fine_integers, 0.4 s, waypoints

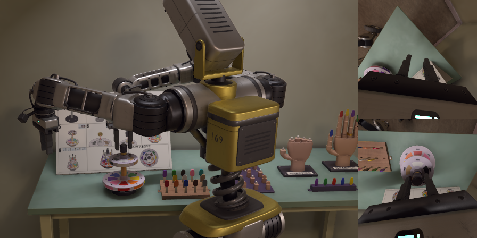R 425 83 170, 0 0 -100, 26 97 0, 34. L 581 300 152, 0 0 -100, 100 3 0, 32. Base. Camera -931 851 774, 76 -57 -31, -59 -81 3
42470,8347,16988,-4108,-31133,-6,3426,58068,29969,15194,21871,22514,-48,3206,0,0,0

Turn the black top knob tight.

42493,8333,16990,10817,-29481,-4,3426,58069,29975,15208,21869,22515,-47,3206,-10,2,0
